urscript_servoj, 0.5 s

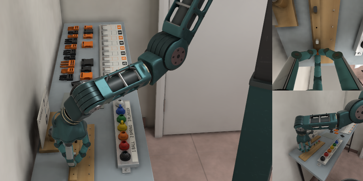R joints -66 28 59 -38 -72 -107, 335 407 35, 0 0 -100, -100 0 0, 6, tips 0 -12 151, 10 6 152, -9 5 151. Torso joints 769. Base. Camera -186 1033 738, 39 -77 -51, -89 -46 0
servoj([-1.1462, 0.4821, 1.0233, -0.6668, -1.2572, -1.8611])
rq_move(245)
set_thumb([0.000, -0.012, 0.151])
set_index([0.010, 0.006, 0.152])
set_middle([-0.009, 0.005, 0.151])
set_torso([0.769])
set_base([0.000, 0.000, 0.0000])

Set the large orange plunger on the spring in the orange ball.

servoj([-1.1337, 0.2559, 1.5217, -0.6285, -1.4666, -2.0380])
rq_move(255)
set_thumb([0.000, -0.009, 0.150])
set_index([0.006, 0.002, 0.149])
set_middle([-0.006, 0.003, 0.150])
set_base([0.000, 0.000, 0.0002])
